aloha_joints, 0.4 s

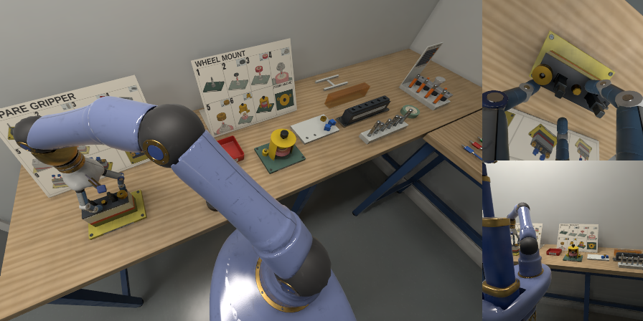R joints -41 44 23 69 -16 71 -37, 391 457 100, -2 -1 -100, -19 98 -1, 74, tips 0 -45 147, 39 23 147, -39 22 147. Torso joints 531. Base. Head -14 54. Camera 12 135 666, 57 -14 -81, -24 -97 0
[-0.712, 0.770, 0.405, 1.206, -0.286, 1.240, -0.647, 0.52, 0.000, -0.045, 0.147, 0.039, 0.023, 0.147, -0.039, 0.022, 0.147, 0.531, 0.000, 0.000, 0.000, -0.246, 0.943]

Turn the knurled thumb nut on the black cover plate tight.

[-0.725, 0.700, 0.412, 1.335, -0.281, 1.176, -0.599, 0.52, 0.000, -0.045, 0.147, 0.039, 0.023, 0.147, -0.039, 0.022, 0.147, 0.531, 0.000, 0.000, -0.001, -0.245, 0.943]
